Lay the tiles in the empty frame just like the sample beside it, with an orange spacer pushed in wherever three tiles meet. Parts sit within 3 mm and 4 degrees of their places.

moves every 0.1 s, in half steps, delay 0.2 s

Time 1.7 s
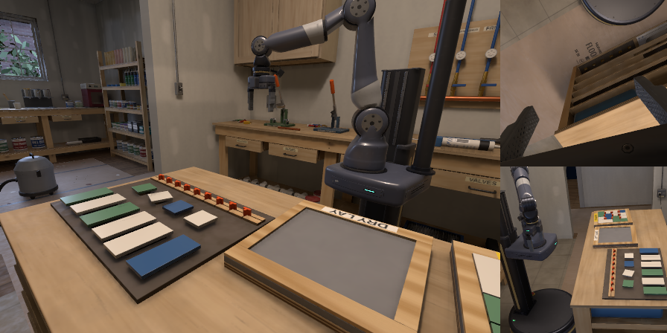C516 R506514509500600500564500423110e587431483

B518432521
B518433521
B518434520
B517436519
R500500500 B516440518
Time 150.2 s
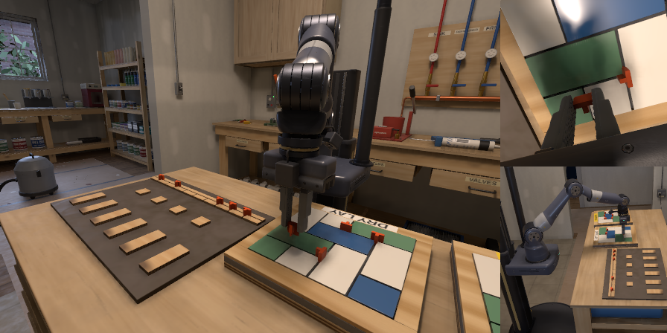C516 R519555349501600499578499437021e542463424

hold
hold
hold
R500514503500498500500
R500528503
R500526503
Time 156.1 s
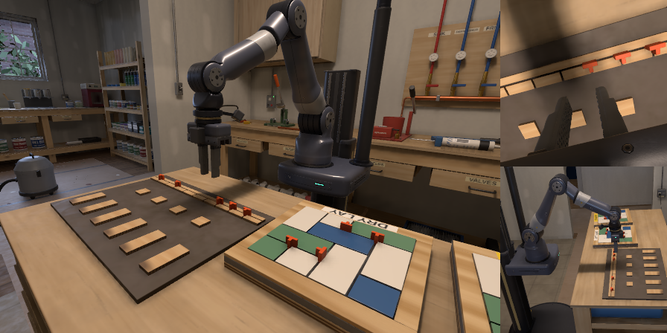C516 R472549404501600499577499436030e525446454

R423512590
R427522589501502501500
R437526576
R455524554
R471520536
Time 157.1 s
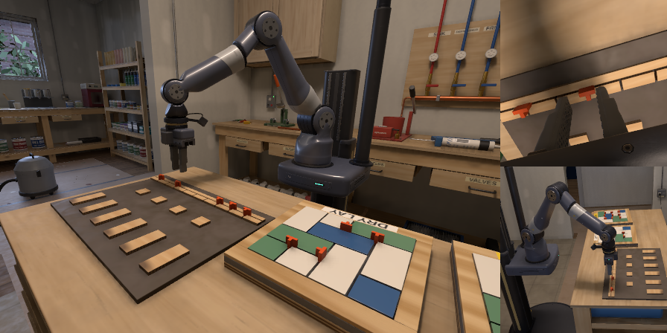C516 R445557436501600499576499435030e508451466

R503498500
R504498499
hold
hold
hold
R496510496
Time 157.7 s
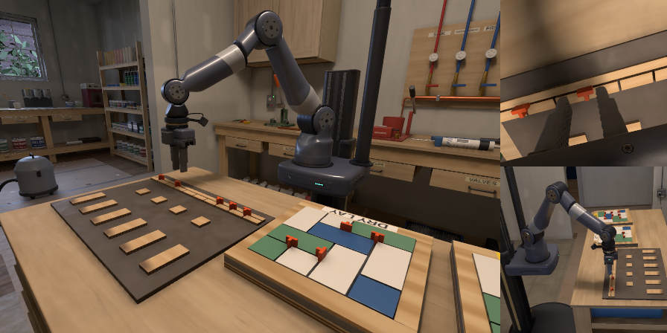C516 R445556436500600499576499435030e509451466

R492522491
R493530493
R497532497
R500530500
R501524501
R501516501
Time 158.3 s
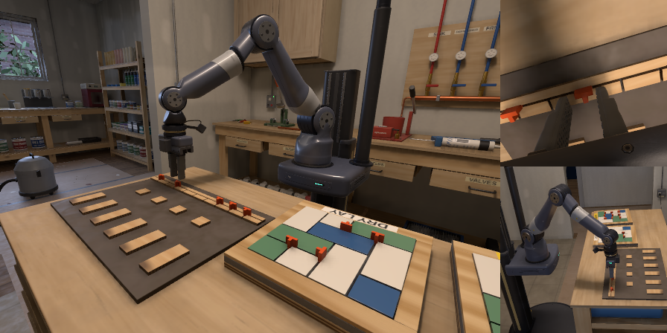C516 R444563434500600500576499435030e505454464

R501510501
hold
hold
R501498501500502500470
hold
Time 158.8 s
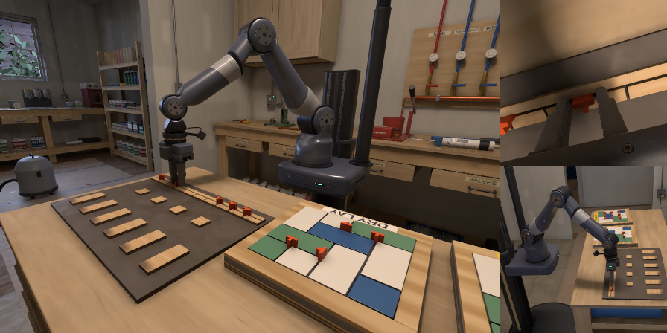C516 R444567434500600500576499435030e504456463

hold
hold
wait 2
R501496501
R501492501
R501486501
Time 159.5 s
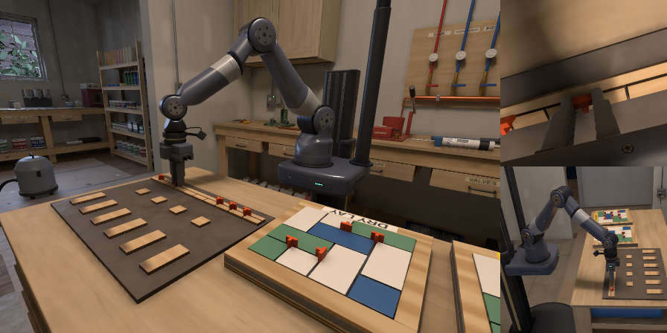C516 R444567434501600500575499434021e504456463

R503480500
R507462496
R516442491500496500500
R543430473500488500500
R573434455500478500500
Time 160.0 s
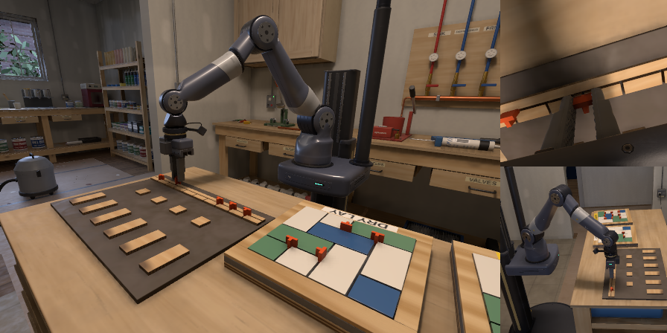C516 R444562434500600500575499434021e506454464

R592454440500464500500
R601478435499452499500
R605492431499444499500
R605498433500442500500
R605500433500442500500
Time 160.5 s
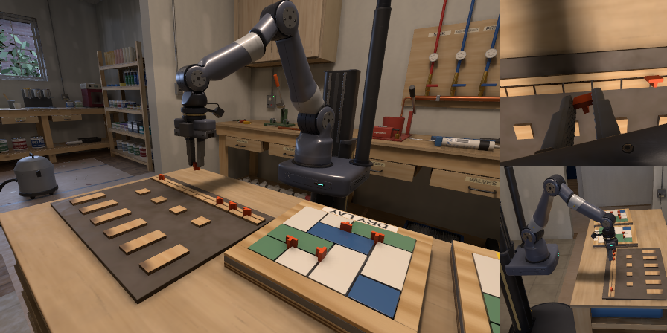C516 R464548420500600500590500457021e522444462

R605500431499442499500
R604500432499442499500
R606498429499440499500
R605498431500442500500
R605500431500442500500
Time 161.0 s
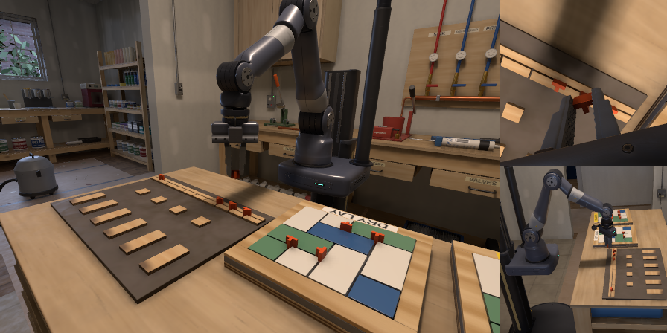C516 R493548401500600500599500512021e535440456

R605506431499440499500
R601512435499444499500
R594520439499452499500
R585526444499460499500
R562526461499474499500
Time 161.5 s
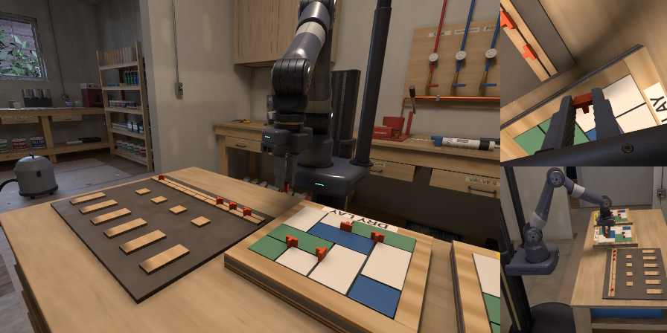C516 R522550382500600500578500563021e546442447

R537520475499488499500
R517512489
R504504499500500500500
hold
hold
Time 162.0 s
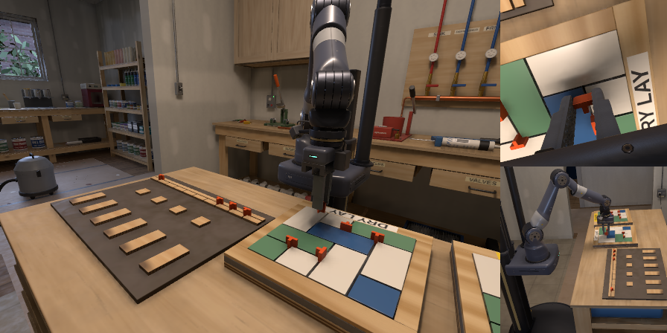C516 R537556372501600500562500578021e551447439

hold
R497498503
R496498504
hold
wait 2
R500514503
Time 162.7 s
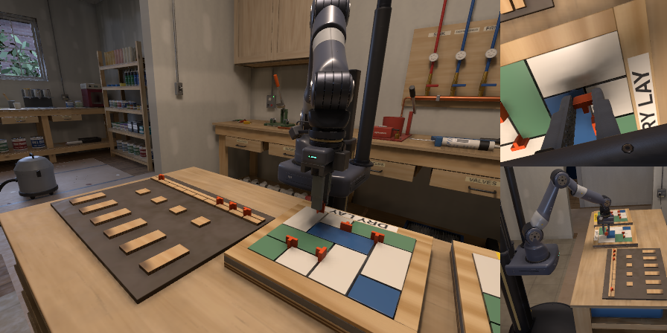C516 R537556372501600500562500578021e551447439

R500528503
R499526501
R499516501
R500510503
R500506503
R500504503
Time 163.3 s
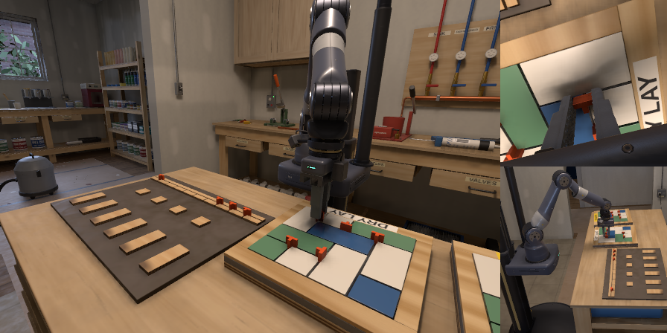C516 R537561372501600500562500578021e550449436

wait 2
R500500503
R500494503
hold
R501496501
R501502501
R500506503
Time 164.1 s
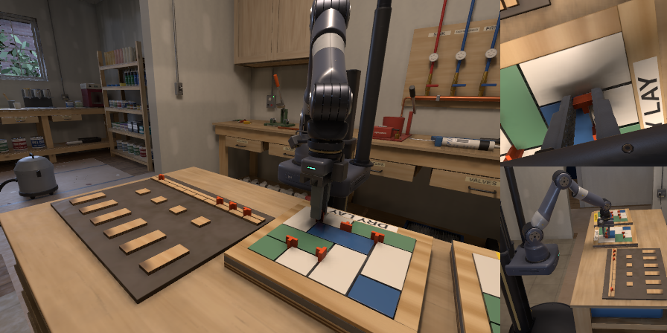C516 R537561372501600500562500578021e550449436

hold
R499502501
hold
hold
R500500503
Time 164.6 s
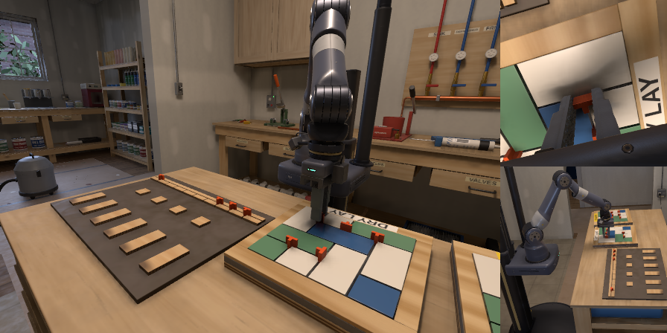C516 R537562372501600500562500578021e550449436

R500504503
R500506503
R500504503
hold
hold
R500502503500500500510
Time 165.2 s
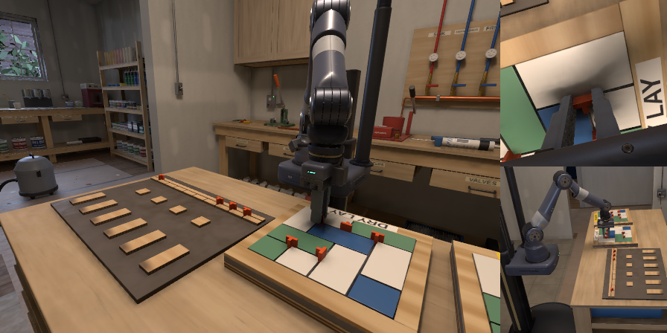C516 R537563372500600500562500578021e550450435

R500502503500500500509
hold
R499498501
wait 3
R500484503
R498468504
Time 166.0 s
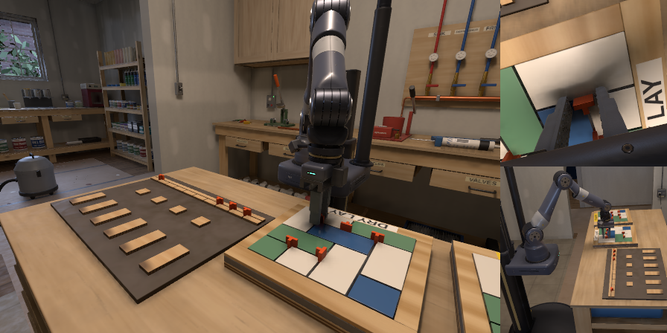C516 R537564372500600500562500578030e550450435

R487450512
R471444522500502500500
R442450544500508500500
R413464566500516500500
R398480575500528500500
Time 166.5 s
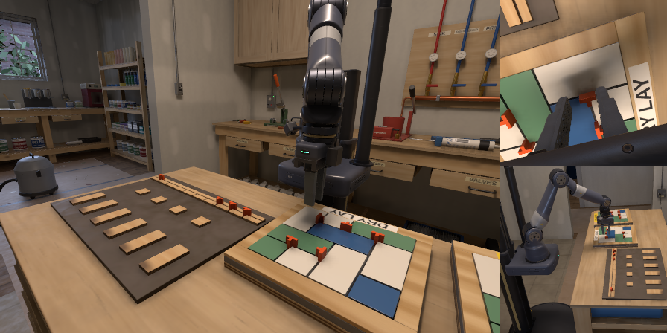C516 R532553375500600500564500577030e550445441

R393490579500540500500
R395496578500548500500
R395500578500552500500
R395500578501554501500
R393500579501554501500
